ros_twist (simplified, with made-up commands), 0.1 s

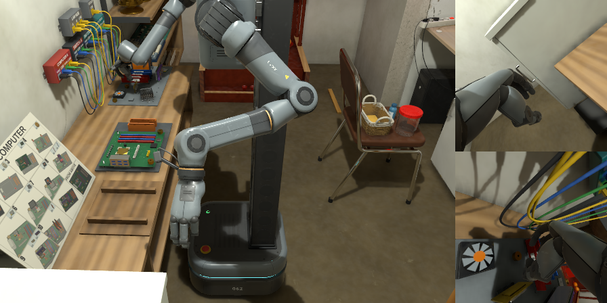R 532 -438 55, -14 -22 -96, 68 -73 7, 15, tips 17 24 107, 26 68 109, 6 44 75, -13 40 66. L 146 618 156, -1 0 -100, -8 -100 0, 40, tips 16 -18 124, 26 -75 124, 6 -75 124, -13 -40 67. Base. Camera 34 1249 872, 1 -80 -60, -100 0 0

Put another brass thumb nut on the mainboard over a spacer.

right_twist: {linear: {x: -0.004, y: 0.005, z: -0.031}, angular: {x: 0.00, y: 0.00, z: 0.00}}
right_gripper: {position: 0.015}
right_thumb: {thumb_x: 0.000, thumb_y: 0.000, thumb_z: 0.000}
right_index: {index_x: 0.000, index_y: 0.000, index_z: 0.000}
right_middle: {middle_x: 0.000, middle_y: 0.000, middle_z: 0.000}
right_ring: {ring_x: 0.000, ring_y: 0.000, ring_z: 0.000}
left_twist: {linear: {x: 0.000, y: 0.000, z: 0.000}, angular: {x: 0.00, y: 0.00, z: 0.00}}
left_gripper: {position: 0.040}
left_thumb: {thumb_x: 0.000, thumb_y: 0.000, thumb_z: 0.000}
left_index: {index_x: 0.000, index_y: 0.000, index_z: 0.000}
left_middle: {middle_x: 0.000, middle_y: 0.000, middle_z: 0.000}
left_ring: {ring_x: 0.000, ring_y: 0.000, ring_z: 0.000}
cmd_vel: {linear: {x: 0.000, y: 0.000}, angular: {z: 0.00}}
